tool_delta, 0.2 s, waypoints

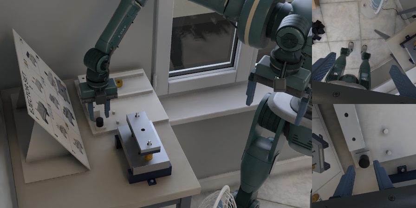R -137 1102 1230, 0 100 -1, 96 0 29, 38. L 304 782 909, 0 100 0, -85 0 53, 110. Base. Camera 1171, 3 65 76, 100 -4 0

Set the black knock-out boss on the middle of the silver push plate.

R500500516 L500500500
